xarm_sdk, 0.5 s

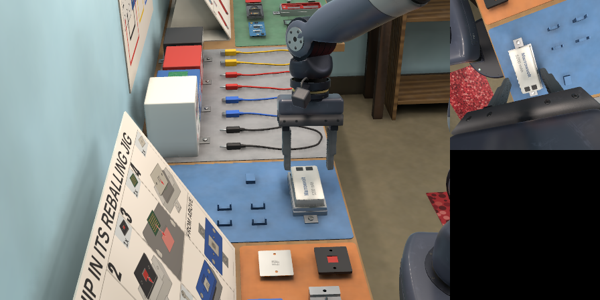R 330 -175 68, -1 24 -97, 99 11 2, 65. Camera 349 830 695, 11 -85 -51, -99 -11 -4
arm.set_servo_cartesian([330.3, -174.7, 67.5, 178.8, -13.9, 96.4])
arm.set_gripper_position(502)

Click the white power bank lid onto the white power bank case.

arm.set_servo_cartesian([313.1, -177.5, 130.2, 173.6, -2.7, 96.4])
